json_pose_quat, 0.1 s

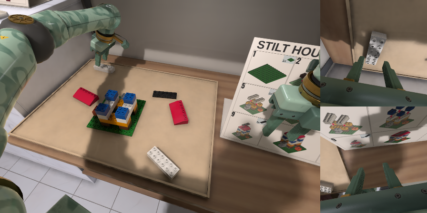R 497 -126 131, 0 0 -100, 23 -97 0, 43. L 629 556 62, -5 41 -91, -99 -12 0, 43. Base. Head 27 48. Camera 194 36 442, 60 30 -74, 45 -89 0
{"right": {"position": [0.497, -0.126, 0.131], "rotation": [0.002, 0.993, 0.115, -0.002], "gripper": 0.043}, "left": {"position": [0.629, 0.556, 0.062], "rotation": [0.141, -0.729, 0.650, 0.161], "gripper": 0.043}, "base": [0.000, 0.000, 0.000], "head": [0.471, 0.839]}

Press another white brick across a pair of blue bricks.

{"left": {"position": [0.631, 0.556, 0.060], "rotation": [0.146, -0.728, 0.650, 0.160]}, "head": [0.470, 0.839]}
